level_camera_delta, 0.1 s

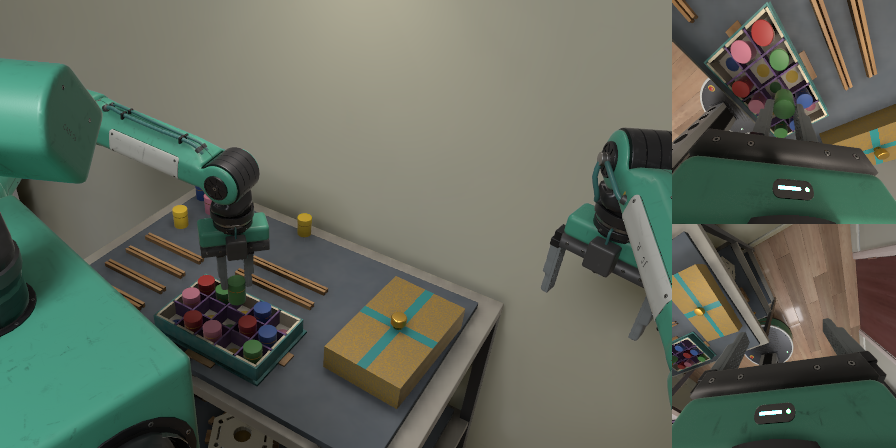R 355 542 611, 0 100 0, 72 0 -70, 110. L -135 729 849, 1 100 0, 97 -1 26, 30. Base. Camera 858, 3 58 82, 100 -5 0

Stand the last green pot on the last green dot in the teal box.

R500500500 L487508490500502501490 B500500500
